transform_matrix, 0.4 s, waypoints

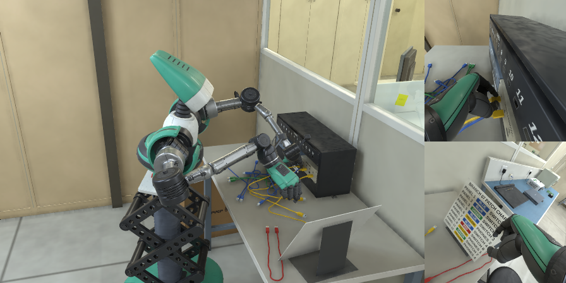R 486 -348 1049, 13 16 -98, 76 -65 -1, 14, tips 15 26 124, 15 68 126, 6 44 74, -10 40 66, -21 39 59. L 598 257 865, 57 28 -77, 48 -88 4, 0, tips 9 -40 122, 15 -62 125, 7 -45 63, -10 -43 56, -22 -42 50. Base. Camera 344 -1529 1776, -10 91 -41, 99 11 0
right matrix: 0.633 0.763 0.130 0.486 0.746 -0.647 0.162 -0.348 0.208 -0.005 -0.978 1.049; gripper: 0.014; thumb: 0.015 0.026 0.124; index: 0.015 0.068 0.126; middle: 0.006 0.044 0.074; ring: -0.010 0.040 0.066; little: -0.021 0.039 0.059
left matrix: 0.664 0.479 0.574 0.598 0.392 -0.877 0.279 0.257 0.637 0.039 -0.770 0.865; gripper: 0.000; thumb: 0.009 -0.040 0.122; index: 0.015 -0.062 0.125; middle: 0.007 -0.045 0.063; ring: -0.010 -0.043 0.056; little: -0.022 -0.042 0.050
base: 0.000 0.000 0.000

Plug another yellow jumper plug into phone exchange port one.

right matrix: 0.634 0.763 0.127 0.488 0.746 -0.647 0.161 -0.347 0.205 -0.007 -0.979 1.048; gripper: 0.015; thumb: 0.015 0.026 0.125; index: 0.015 0.067 0.126; middle: 0.006 0.043 0.074; little: -0.021 0.039 0.060
left matrix: 0.650 0.489 0.582 0.610 0.409 -0.870 0.274 0.260 0.641 0.060 -0.765 0.862; thumb: 0.018 -0.066 0.110; index: 0.021 -0.031 0.111; middle: 0.006 -0.045 0.063; ring: -0.010 -0.044 0.056
